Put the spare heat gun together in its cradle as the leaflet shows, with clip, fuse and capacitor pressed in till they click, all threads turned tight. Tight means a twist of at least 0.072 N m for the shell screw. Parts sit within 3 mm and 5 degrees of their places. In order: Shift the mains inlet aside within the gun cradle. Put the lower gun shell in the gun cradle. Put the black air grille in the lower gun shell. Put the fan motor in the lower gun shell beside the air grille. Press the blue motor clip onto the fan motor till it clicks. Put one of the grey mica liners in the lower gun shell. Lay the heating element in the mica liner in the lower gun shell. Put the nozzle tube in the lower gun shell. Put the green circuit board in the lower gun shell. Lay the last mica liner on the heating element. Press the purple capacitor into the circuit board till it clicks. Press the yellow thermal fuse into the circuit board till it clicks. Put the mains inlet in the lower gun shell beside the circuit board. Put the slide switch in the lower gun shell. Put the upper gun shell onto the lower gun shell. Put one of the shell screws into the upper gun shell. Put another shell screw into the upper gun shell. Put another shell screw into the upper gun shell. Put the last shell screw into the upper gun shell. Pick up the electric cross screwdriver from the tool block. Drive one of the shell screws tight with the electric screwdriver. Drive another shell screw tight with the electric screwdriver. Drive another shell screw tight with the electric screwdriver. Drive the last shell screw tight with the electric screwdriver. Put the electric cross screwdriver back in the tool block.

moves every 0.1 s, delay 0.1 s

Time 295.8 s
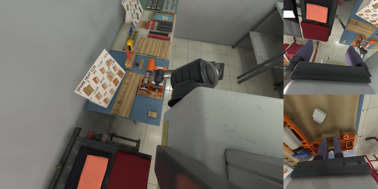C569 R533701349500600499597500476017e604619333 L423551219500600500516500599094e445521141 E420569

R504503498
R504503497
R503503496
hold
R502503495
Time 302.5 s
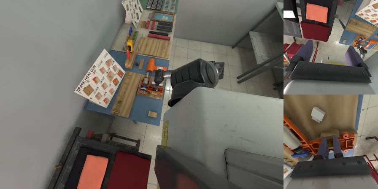C569 R533702348500600499597500474017e604618333 L423551219500600500516500599094e445521141 E420569

R501502500501497500500
R502502500500496500500
R502503499
R502503498500502499500
R501503498500504499500
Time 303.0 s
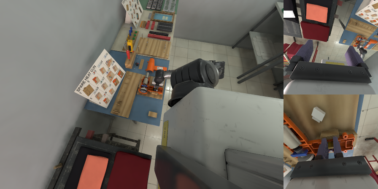C569 R533702348499600499597500477017e605618334 L423551219500600500516500599094e445521141 E420569

R500503497
R500503497500499500500
R499503497500496500500
R499502497
R498503498500501500500
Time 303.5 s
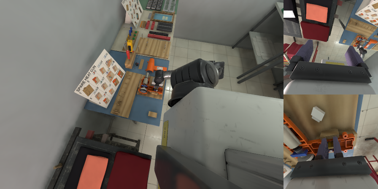C569 R533702348500600500597500477017e604618334 L423551219500600500516500599094e445521141 E420569

R498503499500504500500
R499503501
R499502502500500501500
R499502503500497500500
R499502504500497500500
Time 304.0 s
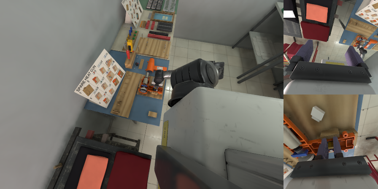C569 R533702348500600499597500475017e604618334 L423551219500600500516500599094e445521141 E420569

R500502503501500500500
R501502502501503500500
R501502501500503500500
R502502501500501500500
R502502500501498500500
